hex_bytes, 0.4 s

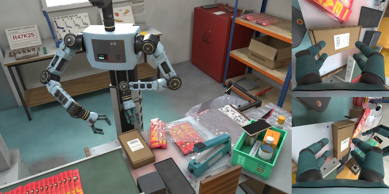R -293 963 1125, 67 74 11, 66 -65 37, 55, tips 18 -36 131, 19 36 131, -19 35 131, -19 -35 131. L -121 950 1153, 22 86 -47, 36 -51 -78, 70, tips 18 43 131, 19 -43 131, -19 -43 131, -19 43 131. Base. Camera 1114, -3 56 83, 100 5 0

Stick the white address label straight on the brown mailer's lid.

7FB7F67FC8008008008188008008008008008008008008008008008008058047FB8008008005EE800800800800800800800800800800800800800800800
